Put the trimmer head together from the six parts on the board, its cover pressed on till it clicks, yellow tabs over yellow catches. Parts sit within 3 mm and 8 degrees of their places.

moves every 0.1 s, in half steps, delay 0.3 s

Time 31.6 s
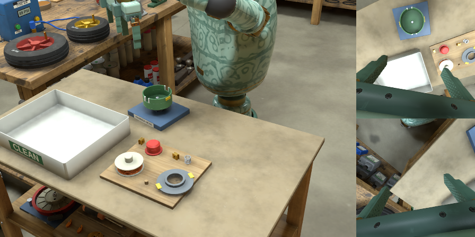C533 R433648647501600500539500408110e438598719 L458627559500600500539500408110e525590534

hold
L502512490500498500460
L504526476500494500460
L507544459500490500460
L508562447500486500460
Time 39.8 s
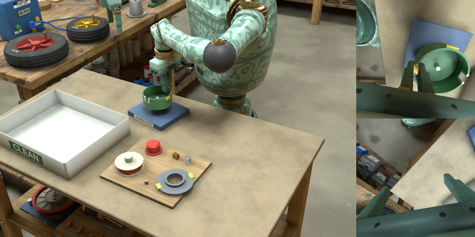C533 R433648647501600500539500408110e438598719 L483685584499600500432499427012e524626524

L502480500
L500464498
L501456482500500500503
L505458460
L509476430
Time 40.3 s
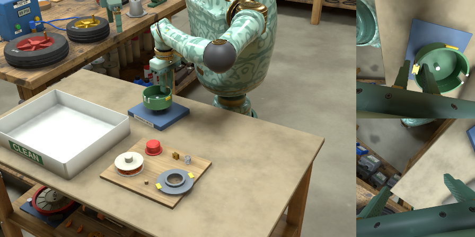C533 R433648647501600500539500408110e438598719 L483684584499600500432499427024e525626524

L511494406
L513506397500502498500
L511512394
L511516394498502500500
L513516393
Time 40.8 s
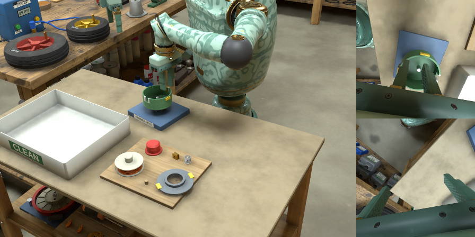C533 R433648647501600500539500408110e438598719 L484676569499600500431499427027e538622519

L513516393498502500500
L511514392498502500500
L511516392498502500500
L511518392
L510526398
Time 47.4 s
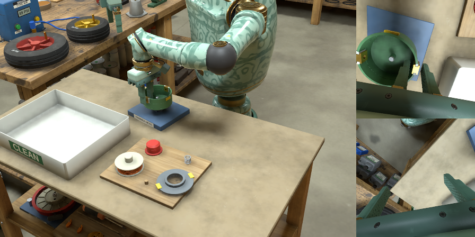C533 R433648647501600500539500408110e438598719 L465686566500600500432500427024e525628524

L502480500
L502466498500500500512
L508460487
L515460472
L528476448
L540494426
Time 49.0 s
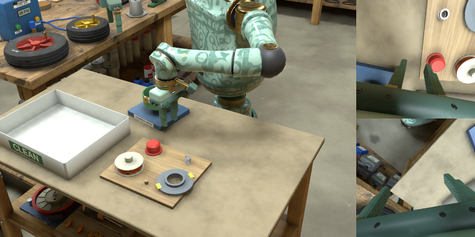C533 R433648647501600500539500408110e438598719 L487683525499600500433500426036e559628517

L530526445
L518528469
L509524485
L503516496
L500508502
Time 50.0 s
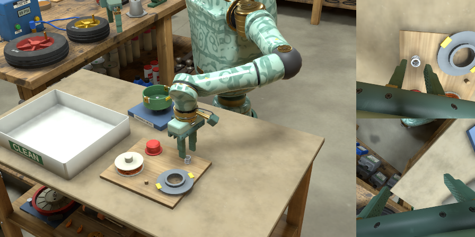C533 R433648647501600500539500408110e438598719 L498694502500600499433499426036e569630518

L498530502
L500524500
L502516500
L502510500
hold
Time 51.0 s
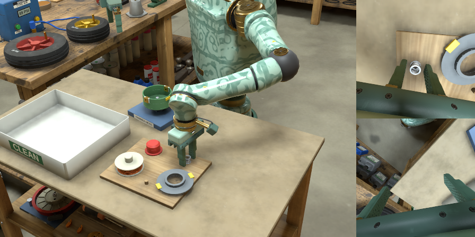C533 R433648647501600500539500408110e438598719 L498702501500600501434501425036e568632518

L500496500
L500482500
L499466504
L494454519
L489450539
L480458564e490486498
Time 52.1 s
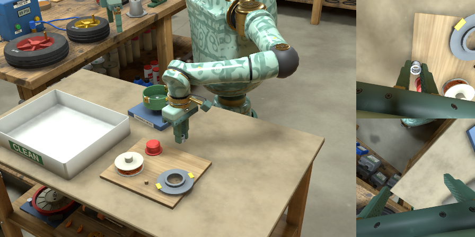C533 R433647647501600500539500408110e438598719 L494688515500600500434500425020e566628518

L467472594
L467474594e436482503
L469474594
L469474594
L469474594
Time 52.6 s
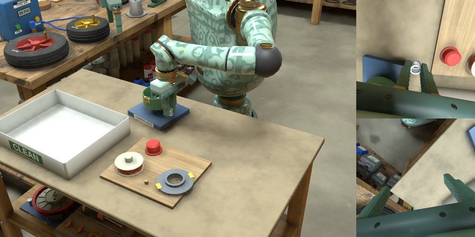C533 R433648647501600500539500408110e438598719 L485681541501600500434500425020e553627517

L469480590
L474496575
L482514554
L492528531
L498536510
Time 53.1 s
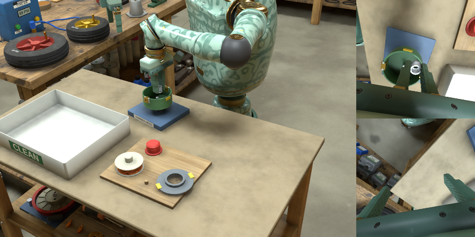C533 R433647647501600500539500408110e438598719 L476674567501600500434500425020e532621521

L500532502
L500520500
L502508500
hold
hold
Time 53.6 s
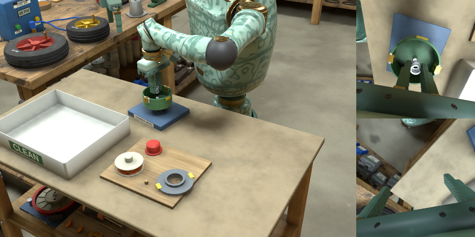C533 R433648647501600500539500408110e438598719 L474682575501600501434501425020e525624524

hold
L502504500
L506510501498500500500
L506512501
L502510500
L500510500
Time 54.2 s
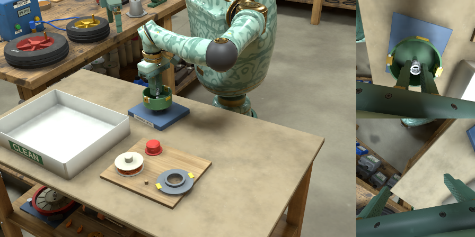C533 R433648647501600500539500408110e438598719 L474683575501600501434501425020e526625524

L500512500
L502518500
L502524500
L500520500
L500510500
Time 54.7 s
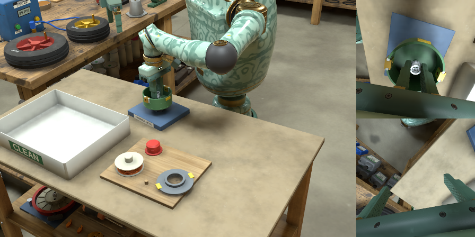C533 R433648647501600500539500408110e438598719 L474687575501600500434500425020e525627524

L502504500
hold
hold
L502500500500500500515
hold
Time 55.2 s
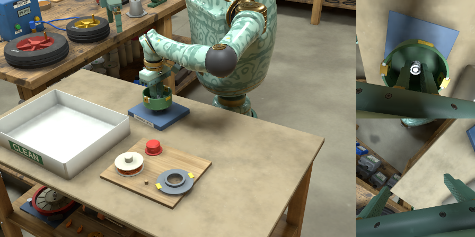C533 R433648647501600500539500408110e438598719 L474691575501600500434500425020e525630524

hold
hold
L500496500
L500482500
L500464500
L502450502
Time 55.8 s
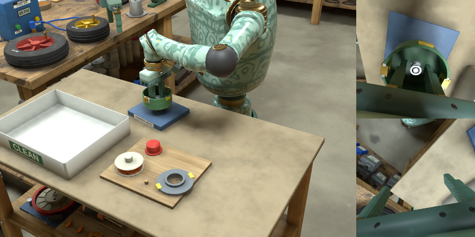C533 R433648647501600500539500408110e438598719 L474691575501600500434500425035e525630524

L501444496500500500506
L495454473
L488468445
L482486421
L476500406
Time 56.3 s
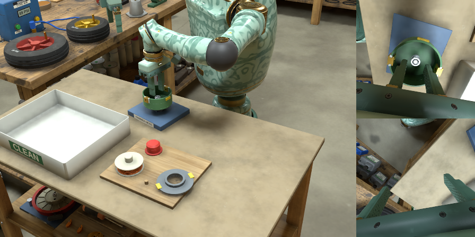C533 R433648647501600500539500408110e438598719 L474681574500600500434500425037e526624523

L475506400
L478508398
L476508396
L476508398
L475508400
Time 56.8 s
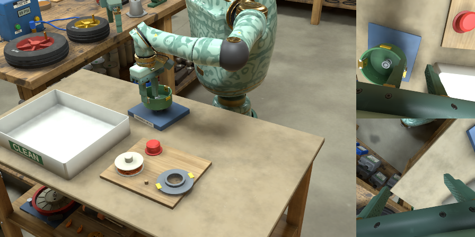C533 R433648647501600500539500408110e438598719 L469677553501600500434501425041e534624521

L476508398498502502500
L477508400
L477508400
L477510404
L478512411
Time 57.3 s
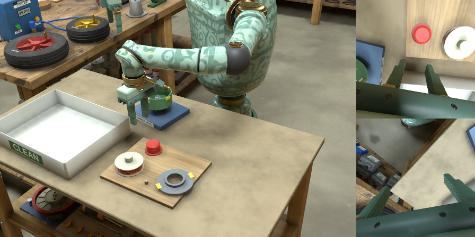C533 R433648647501600500539500408110e438598719 L462680524501600501433501425041e534627520

L483520434
L491526460
L495524481
L497518493
L498508500
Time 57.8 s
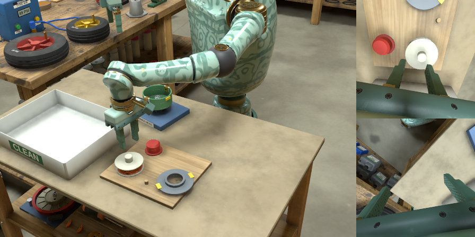C533 R433648647501600500539500408110e438598719 L456683500501600501433501426041e524630524

hold
hold
hold
L500514502
L499528504
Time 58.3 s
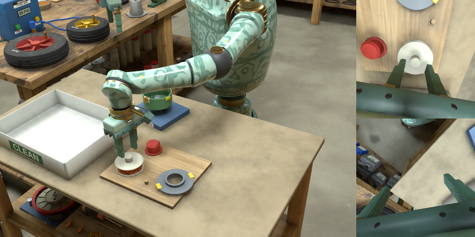C533 R433648647501600500539500408110e438598719 L455687497500600500433500426041e522632525

L500530502
L500526500
L500518502
L502510502
L502504500
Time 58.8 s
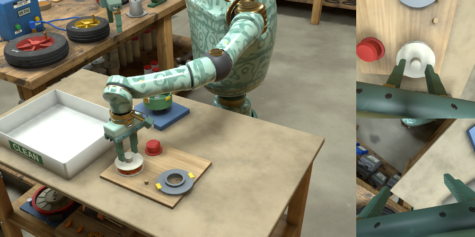C533 R433648647501600500539500408110e438598719 L455692498500600500433500425041e522634526

hold
hold
L500498500500498500460
hold
hold
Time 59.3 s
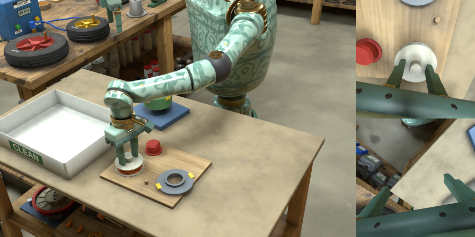C533 R433648647501600500539500408110e438598719 L455695498500600500433500425041e522636526

hold
L502496500
L502480502
L501460504
L506444523
L512436547
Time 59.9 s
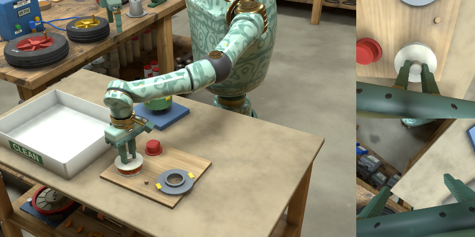C533 R433648647501600500539500408110e438598719 L455695498500600500434500425023e522636526

L518442570500500500500e542468481
L524454592
L526466602
L526474604
L525476606
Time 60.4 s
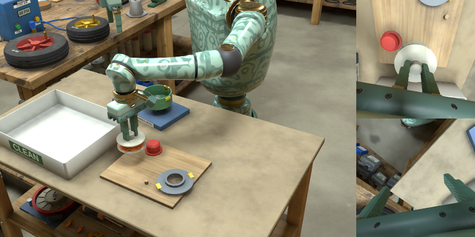C533 R433648647501600500539500408110e438598719 L458680510499600498434498425023e529629522

L526476604
L527476607
L527476607
L526478604
L525478606
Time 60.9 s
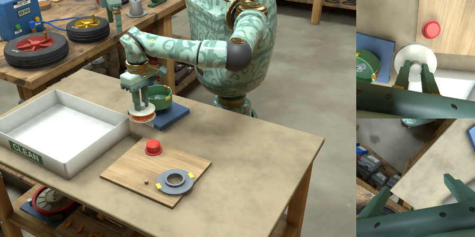C533 R433648647501600500539500408110e438598719 L465673538499600498434498425023e535624520

L526482604
L523488596
L517504574
L512520545
L506526521
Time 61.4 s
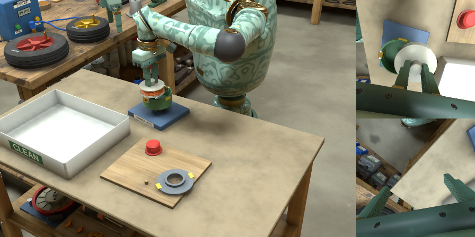C533 R433648647501600500539500408110e438598719 L472667566500600499434499425023e531618522

L503520507
hold
hold
hold
L500502500
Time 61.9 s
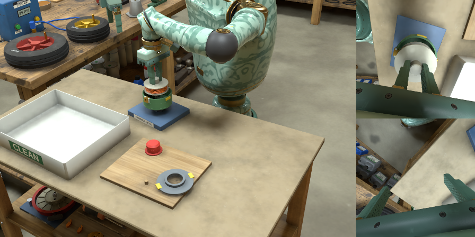C533 R433648647501600500539500408110e438598719 L474672575500600499434500425023e526618524

L502506500
L502508500502500500500
L502506500
L502506500
L502510500
L500516500
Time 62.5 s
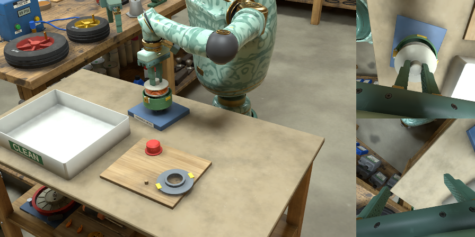C533 R433648647501600500539500408110e438598719 L474673575500600500434500425023e526619524

L500518500
L502514500
L502506500
hold
hold
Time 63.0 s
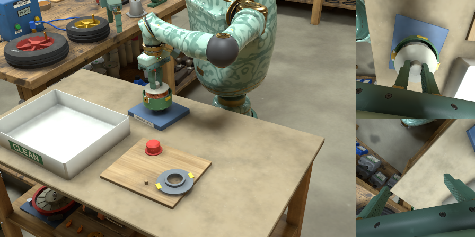C533 R433648647501600500539500408110e438598719 L474677575500600500434500425023e526622523

L500502500
L502504500498500500500
L502506502
L500510502
L500516500
L502520500
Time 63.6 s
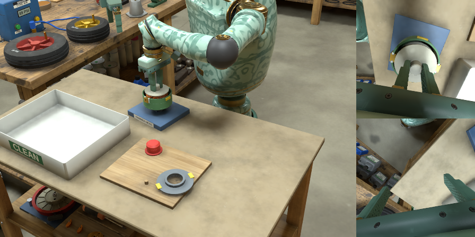C533 R433648647501600500539500408110e438598719 L474679575500600500434500425023e526623523

L502516500
L502508500
hold
hold
L500502500500500500515
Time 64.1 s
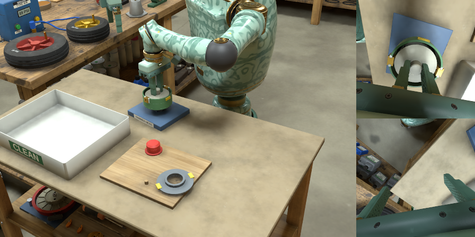C533 R433648647501600500539500408110e438598719 L474683575500600499434500425023e525625524

hold
hold
hold
L502488500
L502474500
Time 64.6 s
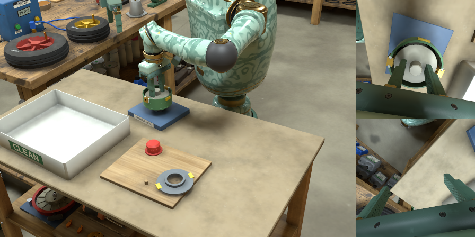C533 R433648647501600500539500408110e438598719 L474684575500600500434500425038e526626524

L501464494500500500522
L500460480
L500470457
L498486431
L498500412
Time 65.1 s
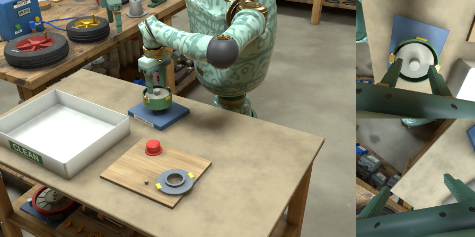C533 R433648647501600500539500408110e438598719 L474678574500600499434500425060e526623523

L497508402
L497512402
L497512402
L497514402
L498516400
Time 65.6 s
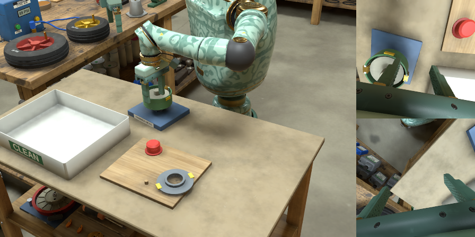C533 R433648647501600500539500408110e438598719 L473676552500600500434500425060e537623520

L499522406
L500530413498502502500
L498536435
L499538461
L499534484
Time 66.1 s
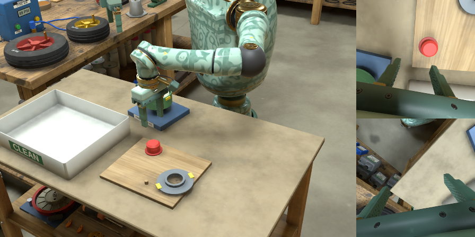C533 R433648647501600500539500408110e438598719 L472682525500600500434500425060e544627518

L499524496
L500512500
L500504502500500500500
hold
hold
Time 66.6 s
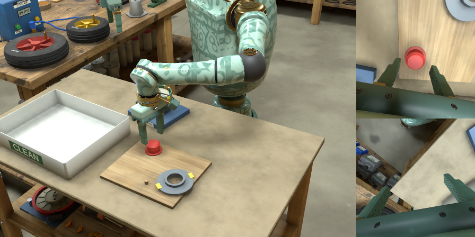C533 R433648647501600500539500408110e438598719 L472690517500600500433500426060e545632518

hold
L502516500
L502532500500498500500
L500536502
L500532502
L502522500
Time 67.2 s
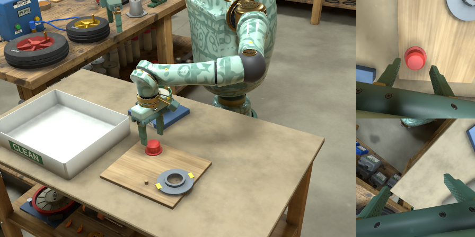C533 R433648647501600500539500408110e438598719 L472692517500600500433500426060e545632518

L502512500
L502506500
hold
hold
L500498500500500500460
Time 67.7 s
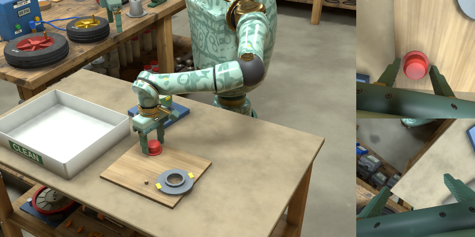C533 R433648647501600500539500408110e438598719 L472700517500600500434500425060e544635518

L500498500500500500460
L500498500500500500460
L502498500500500500490
L502496502500500500490
L500484502500500500490
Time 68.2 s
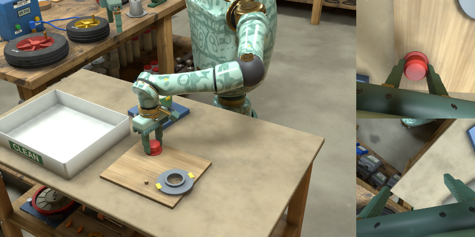C533 R433648647501600500539500408110e438598719 L472700517500600500434500425043e544636518

L500466502
L501446514
L502434533
L502436557
L502444578
L502454588
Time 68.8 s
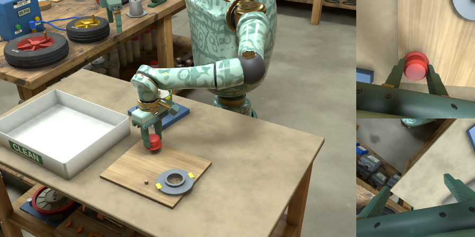C533 R433648647501600500539500408110e438598719 L472693519500600500434500425043e545633518

L504464592e479474504
L503470596
L502472600
L504474600
L503474598
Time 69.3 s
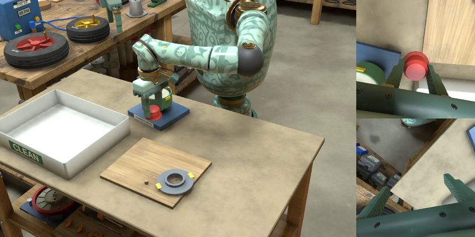C533 R433648647501600500539500408110e438598719 L473679539500600499434499425043e543626518

L504478592
L503484584
L503498564
L503514539
L503518519
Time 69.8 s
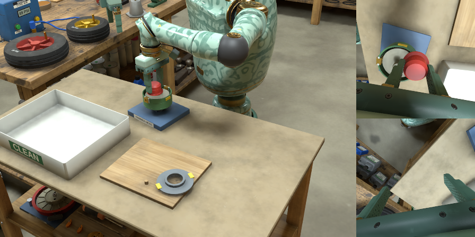C533 R433648647501600500539500408110e438598719 L474672565500600499434500425043e531620522

L501514506
L502508500
hold
hold
hold
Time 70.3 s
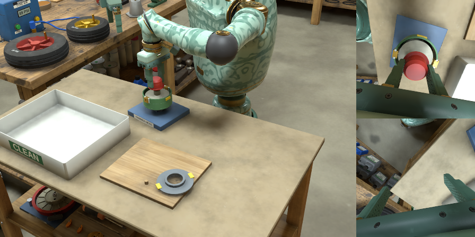C533 R433648647501600500539500408110e438598719 L474674575500600500434500425043e526620524

L500502500
L500506500500500502500
L502508500
L502508500
L502508500
L500510500
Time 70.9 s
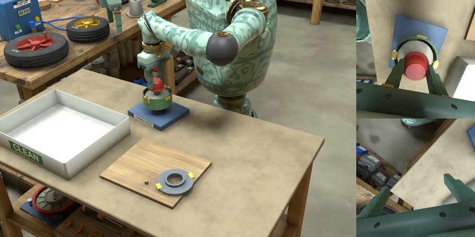C533 R433648647501600500539500408110e438598719 L474676575500600500434500425043e526621524

L500518500
L502522500
L502518500
L500510500
hold
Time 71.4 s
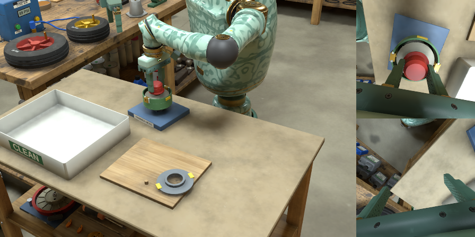C533 R433648647501600500539500408110e438598719 L474679575500600500434499425043e526623524

hold
hold
L502502500500500500515
hold
hold
hold
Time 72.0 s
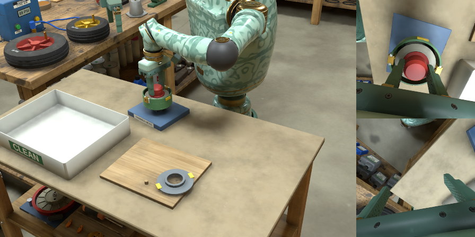C533 R433648647501600500539500408110e438598719 L474682575500600500434500425043e526625523

L500490502
L500474502
L500460500
L502450500
L506456481500498500516
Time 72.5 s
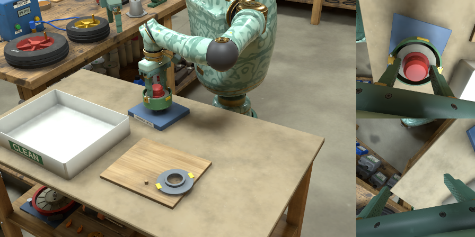C533 R433648647501600500539500408110e438598719 L474681575500600500434500425058e526624523

L510474445
L513492415500496498500
L515506405500494500500
L517516406498494500500
L517518406498494500500
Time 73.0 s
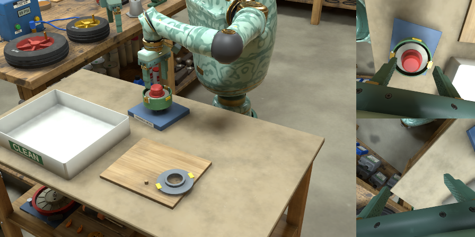C533 R433648647501600500539500408110e438598719 L475671569499600500434499425074e531619522

L515518405498492500500
L515520403498490500500
L517520404500490500500
L517520406500490500500
L515520405498490500500
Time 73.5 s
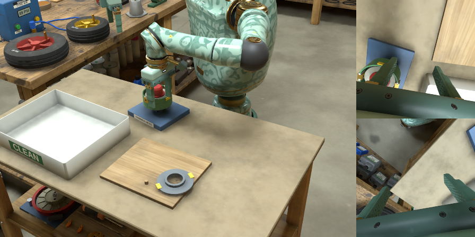C533 R433648647501600500539500408110e438598719 L479675542500600500439500421074e547623518

L515518405498490500500
L515518405498490500500
L515518405498490502500
L515518405498492502500
L515520405498494500500
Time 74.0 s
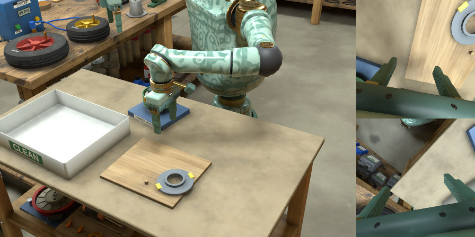C533 R433648647501600500539500408110e438598719 L483680516500600500447500415074e556627517

L514520409498494500500
L514522413
L509524430498496502500
L506528456
L502526478
